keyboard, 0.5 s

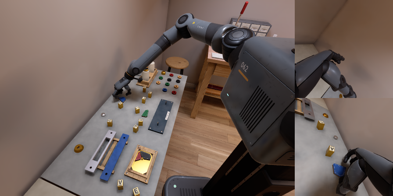R -136 636 753, 2 100 1, -92 2 -39, 29, tips 17 15 108, 27 77 109, 6 44 75, -13 40 67. L -112 230 22, -41 16 90, 88 -19 44, 96, tips 17 13 122, 29 -106 123, 6 -107 125, -18 -107 121. Base. Camera 1519, 3 65 76, 100 -5 0

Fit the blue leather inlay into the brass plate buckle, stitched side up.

R> f21 s4
